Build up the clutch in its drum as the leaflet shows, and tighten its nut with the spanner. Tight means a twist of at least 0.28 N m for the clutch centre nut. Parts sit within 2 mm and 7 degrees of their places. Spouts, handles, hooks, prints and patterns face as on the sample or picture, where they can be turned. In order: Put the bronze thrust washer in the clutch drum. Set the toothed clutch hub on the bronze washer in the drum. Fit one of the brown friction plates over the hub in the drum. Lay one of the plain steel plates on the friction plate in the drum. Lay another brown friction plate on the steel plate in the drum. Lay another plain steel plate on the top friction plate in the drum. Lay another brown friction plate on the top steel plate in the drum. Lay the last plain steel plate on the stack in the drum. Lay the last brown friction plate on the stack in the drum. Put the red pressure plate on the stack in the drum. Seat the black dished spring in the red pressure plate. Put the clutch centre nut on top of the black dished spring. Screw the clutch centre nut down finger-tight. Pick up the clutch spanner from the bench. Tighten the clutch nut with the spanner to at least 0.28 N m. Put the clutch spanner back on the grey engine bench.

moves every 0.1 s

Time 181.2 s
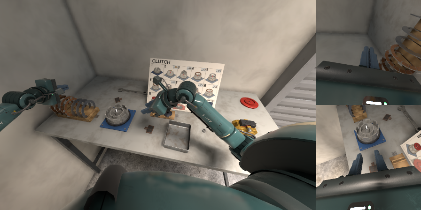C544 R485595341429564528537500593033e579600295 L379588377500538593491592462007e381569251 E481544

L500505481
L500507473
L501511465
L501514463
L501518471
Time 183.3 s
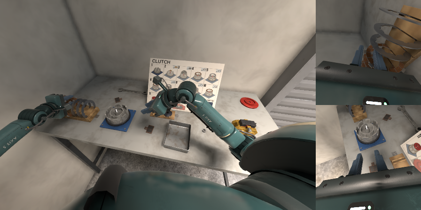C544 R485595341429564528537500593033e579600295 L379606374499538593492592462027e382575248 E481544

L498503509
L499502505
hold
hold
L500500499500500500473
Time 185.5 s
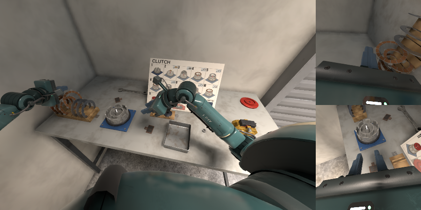C544 R485595341429564528537500593033e579600295 L379588376499539592492592461000e380567250 E481544

L500508492487498503500
L500510490483498504500
L500511489481498504500
L500511489480498504500
L500512490480498505500
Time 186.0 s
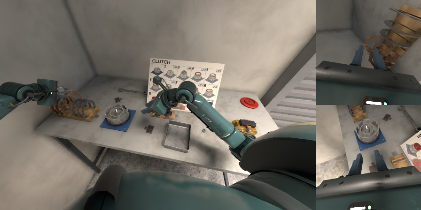C544 R485595341429564528537500593033e579600295 L379593371493564577488576436027e380562254 E481544

L500511491481498505500
L500513491481498504500
L499512491480498504500
L499512492480498504500
L499512493481498505500
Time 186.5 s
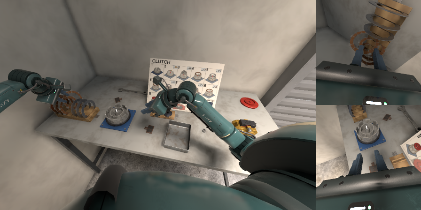C544 R485595341429564528537500593033e579600295 L379599366484585550485548413027e385557264 E481544

L499512494481498505500
L499512494481498505500
L499509496485498503500
L499506497489499502500
L499503498494499502500
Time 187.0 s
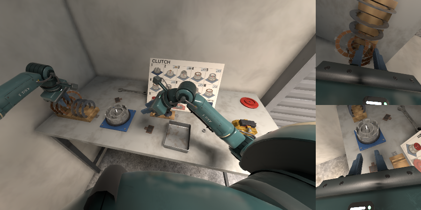C544 R485595341429564528537500593033e579600295 L378605364477595523485520403027e396553276 E481544

L500501499
hold
hold
L499505501
L498510503500500499500
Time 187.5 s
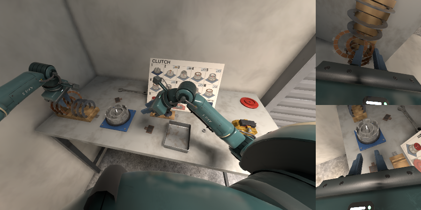C544 R485595341429564528537500593033e579600295 L378605364476595521486518403027e397553277 E481544

L497516505
L495519506
L494519505
L494515504
L495511503
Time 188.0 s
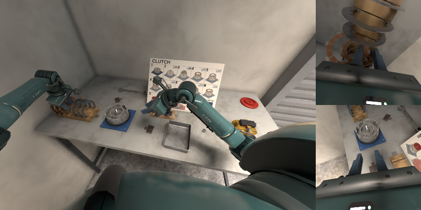C544 R485595341429564528537500593033e579600295 L376614366477595521486518403027e404555281 E481544

L496508502
L498504501
L499501500
hold
L500500500500500500473
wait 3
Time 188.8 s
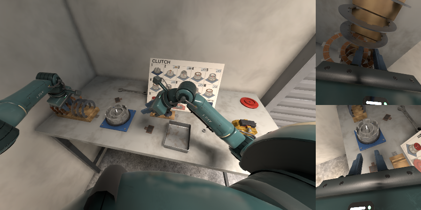C544 R485595341429564528537500593033e579600295 L375616366477595521486518403027e406555283 E481544

hold
hold
hold
hold
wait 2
L500494500
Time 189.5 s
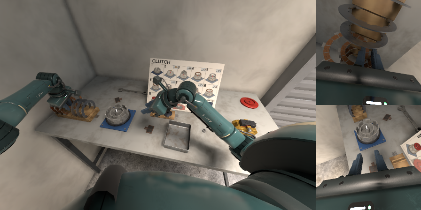C544 R485595341429564528537500593033e579600295 L375616366477595521486518403017e406555283 E481544

L500487500
L499477500
L499469500
L500463500
L501462500
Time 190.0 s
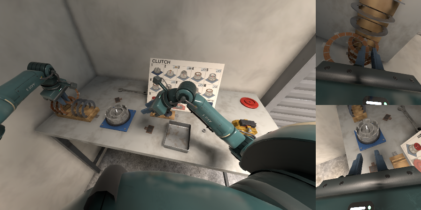C544 R485595341429564528537500593033e579600295 L375604367477595521486518403017e402550281 E481544

L500461500500499497500
L502461500501497493500
L506464499501495488500
L512471498501494484500
L524486496501493482500
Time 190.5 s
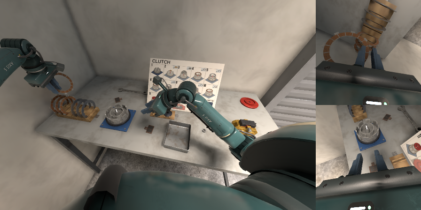C544 R485595341429564528537500593033e579600295 L377585366491597521495521402017e404540283 E481544

L535502494501493482500
L541512491501493482500
L544515490502492481500
L545516490502492481500
L546517490501493481500
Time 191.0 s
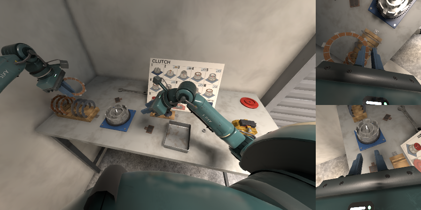C544 R485595341429564528537500593033e579600295 L398589362519595524515522404017e394550275 E481544

L545516491501493481500e493532485
L545516491501492481500e494532484
L545515491501492481500e496531484
L545515491501493481500
L545515491502493481500
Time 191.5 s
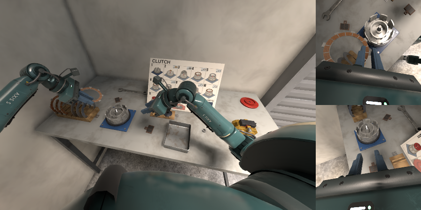C544 R485595341429564528537500593033e579600295 L421597357546584530534515407017e391566267 E481544

L544514491502493482500
L543513491502493482500
L543513491501493482500
L541513492501493482500
L538512493501494484500
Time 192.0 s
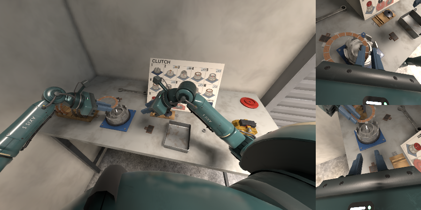C544 R485595341429564528537500593033e579600295 L443604352565565539549503413017e392580258 E481544

L528509494501495488500
L518505496501497492500
L508502498
hold
hold
hold
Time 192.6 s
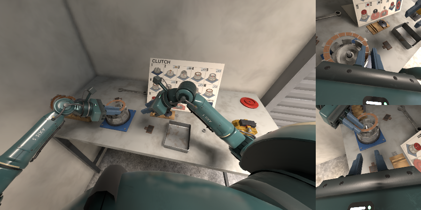C544 R485595341429564528537500593033e579600295 L452607350571555543553498415017e395586254 E481544

L499503499
L498507498501501500500
L498511499
L499512500
L500512500
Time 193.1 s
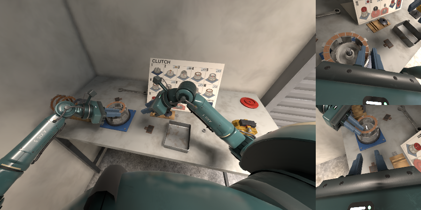C544 R485595341429564528537500593033e579600295 L451610350572555543552499415017e395588253 E481544

L500513500
L500511500
L500508500
L500505500
L500502500500500501510
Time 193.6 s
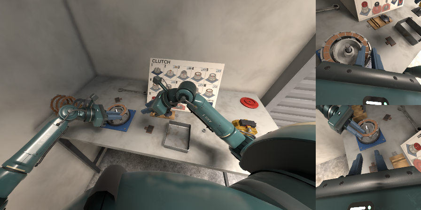C544 R485595341429564528537500593033e579600295 L451615350572555543552499415017e396589253 E481544

hold
hold
L499500500
hold
hold
hold
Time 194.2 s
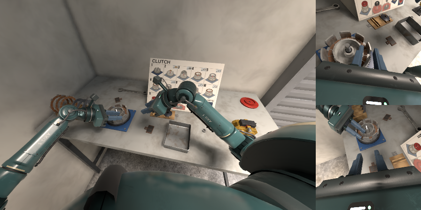C544 R485595341429564528537500593033e579600295 L451615350571556543552499415027e396589253 E481544

L500495500499501500500
L500490500499501502500
L499485499499504507500
L499483498497506512500
L498482499497508516500
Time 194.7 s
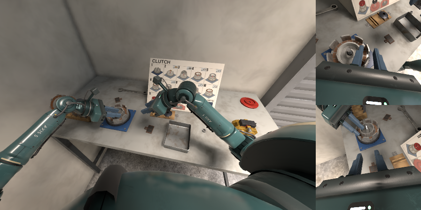C544 R485595341429564528537500593033e579600295 L451609350566565537547502412027e395584257 E481544

L497484499496508517500
L494487499496508517500
L490490499496508517500
L486494500496508517500
L484497501496508517500
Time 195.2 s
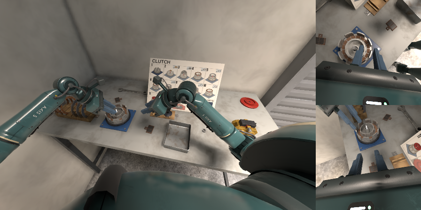C544 R485595341429564528537500593033e579600295 L446604349547585524532509406027e394572266 E481544

L481502501497508517500
L478504501497508517500
L476505502496508517500
L476505503496508517500
L476506503496508517500
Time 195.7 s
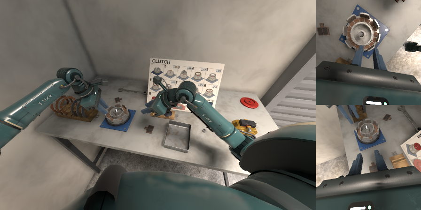C544 R485595341429564528537500593033e579600295 L434606350522597513515510402027e396564273 E481544

L476505502496508517500
L476504502496508517500
L475504503497508517500
L476504503497508517500
L476503503496508517500
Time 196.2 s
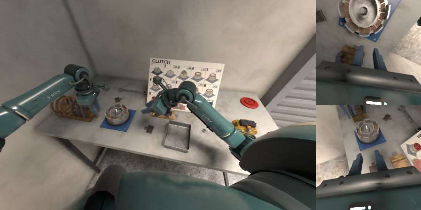C544 R485595341429564528537500593033e579600295 L422608352493600505498505400027e400558278 E481544

L476503503496508517500
L476503503497508517500
L475503503497508517500
L477502504496508516500
L481502503497506513500
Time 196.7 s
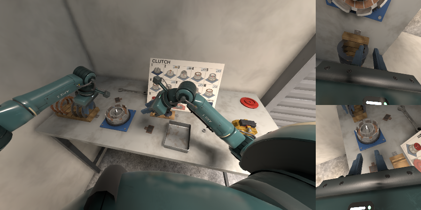C544 R485595341429564528537500593033e579600295 L409610354465594502483496402027e404554281 E481544

L487501502498504509500
L493500501499503505500
hold
hold
L498504500
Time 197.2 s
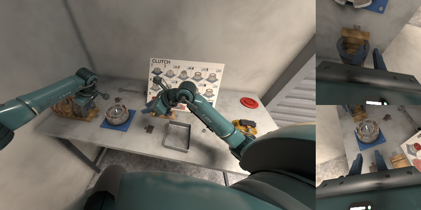C544 R485595341429564528537500593033e579600295 L407610354459591502480493402027e405554282 E481544

L496508500
L492515499
L489519500
L489519501
L491515501
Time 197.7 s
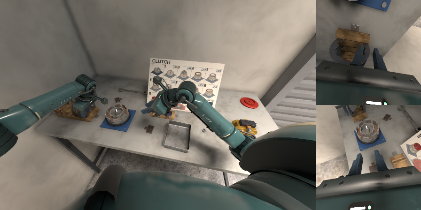C544 R485595341429564528537500593033e579600295 L402618354459591502480493402027e405557282 E481544

L493510501
L494507500
L496504500
L498502500
hold
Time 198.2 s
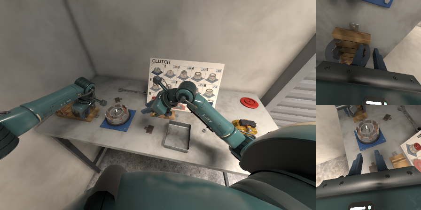C544 R485595341429564528537500593033e579600295 L400620354459591502480493402027e405558281 E481544

hold
L500500500501500500473
hold
L500500500500500500500
hold
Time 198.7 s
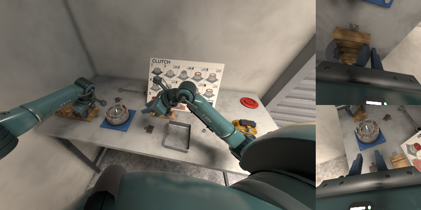C544 R485595341429564528537500593033e579600295 L400620355459591503480494402014e405558281 E481544

hold
hold
L500495500
L500488500
L500477500500500499500
L501470500501499498500
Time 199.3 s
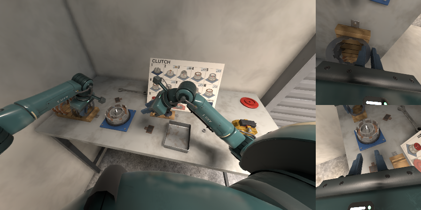C544 R485595341429564528537500593033e579600295 L400614354460592503480494402014e404556281 E481544

L504470500502497492500
L508475500503494487500
L515484499504493484500e491500493
L523490498504493483500
L527494497504493482500
